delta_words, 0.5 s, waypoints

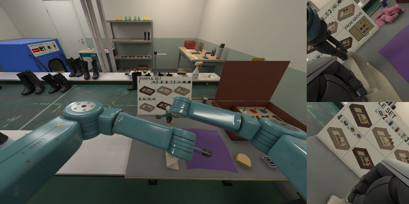R 90 447 403, 0 100 0, 0 0 100, 0, tips 12 52 119, 21 46 122, 4 59 127. L 89 449 255, 0 100 -1, 0 -1 -100, 0, tips 16 -41 122, 21 -54 124, 4 -54 123. Base. Head 0 37. Camera 580, 0 60 80, 100 0 0

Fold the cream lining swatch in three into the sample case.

R right 17 down 28 tipaway 0t505505498i499497499m501490495 L right 17 down 26 tipaway 0t502488495i499509496m500501499 B500500500 E500500
